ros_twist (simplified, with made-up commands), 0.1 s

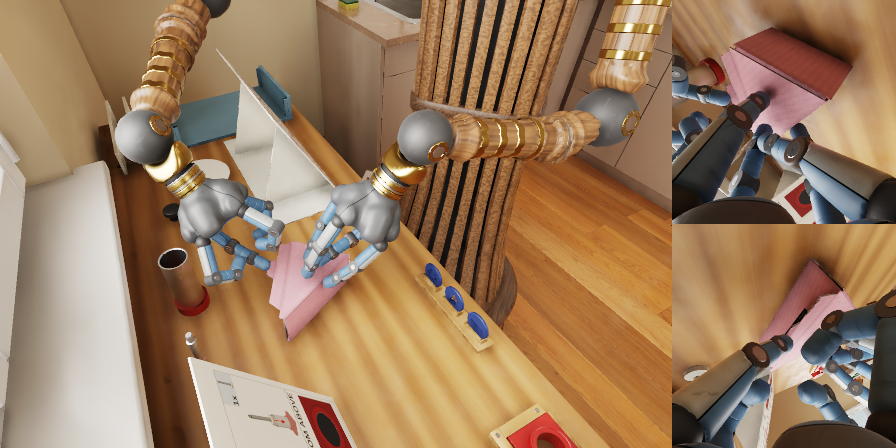R 693 -216 90, -6 56 -83, -8 82 56, 14, tips 0 1 178, 35 0 132, 0 35 132, -34 0 132. L 644 -112 86, 40 -44 -80, -79 28 -54, 0, tips 0 -27 161, 31 -5 189, -1 -35 190, -29 -4 189. Base. Camera 1064 135 646, -64 -34 -69, -44 90 -4

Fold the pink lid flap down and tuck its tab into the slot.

right_twist: {linear: {x: -0.009, y: 0.013, z: -0.045}, angular: {x: -0.03, y: 0.01, z: 0.09}}
right_gripper: {position: 0.015}
right_thumb: {thumb_x: 0.000, thumb_y: 0.000, thumb_z: 0.000}
right_index: {index_x: 0.000, index_y: 0.000, index_z: 0.000}
right_middle: {middle_x: 0.000, middle_y: 0.000, middle_z: 0.000}
right_ring: {ring_x: 0.000, ring_y: 0.000, ring_z: 0.000}
left_twist: {linear: {x: -0.003, y: 0.002, z: 0.002}, angular: {x: 0.00, y: 0.00, z: 0.00}}
left_gripper: {position: 0.000}
left_thumb: {thumb_x: 0.000, thumb_y: 0.000, thumb_z: 0.000}
left_index: {index_x: 0.000, index_y: 0.000, index_z: 0.000}
left_middle: {middle_x: 0.000, middle_y: 0.000, middle_z: 0.000}
left_ring: {ring_x: 0.000, ring_y: 0.000, ring_z: 0.000}
cmd_vel: {linear: {x: 0.000, y: 0.000}, angular: {z: 0.00}}
